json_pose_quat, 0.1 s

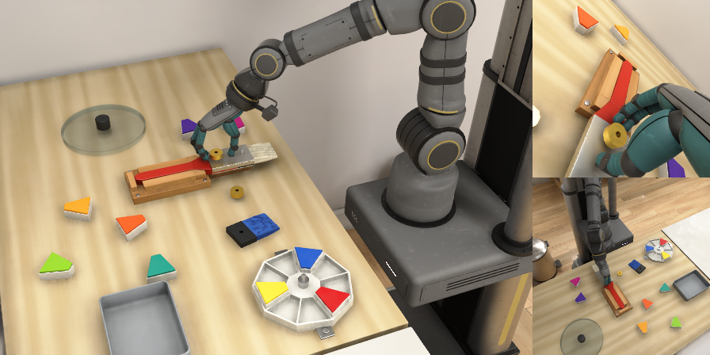R 432 -150 47, -2 1 -100, 97 -24 -2, 37, tips 12 15 104, 18 64 105, 4 64 105. Base. Camera 716 878 843, -27 -73 -63, -94 35 0
{"arm": {"position": [0.432, -0.150, 0.047], "rotation": [0.010, -0.787, -0.617, 0.005], "gripper": 0.037, "thumb": [0.012, 0.015, 0.104], "index": [0.018, 0.064, 0.105], "middle": [0.004, 0.064, 0.105]}, "base": [0.000, 0.000, 0.000]}

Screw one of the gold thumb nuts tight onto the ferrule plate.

{"arm": {"position": [0.434, -0.151, 0.048], "rotation": [0.004, -0.625, -0.781, -0.001], "thumb": [0.012, 0.016, 0.104]}}
